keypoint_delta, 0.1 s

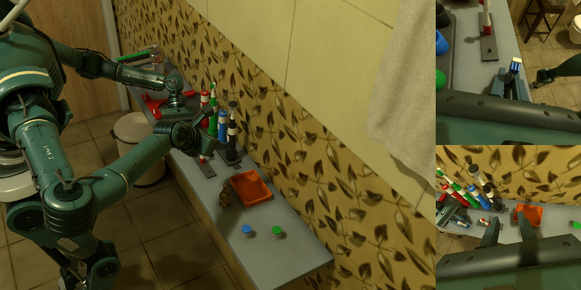R -5 775 867, 50 64 59, 76 1 -65, 36. L -124 984 1098, 12 64 -75, -99 0 -16, 15. Camera 1003, 0 67 74, 100 0 0

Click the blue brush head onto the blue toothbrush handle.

L500495500514501502486501498
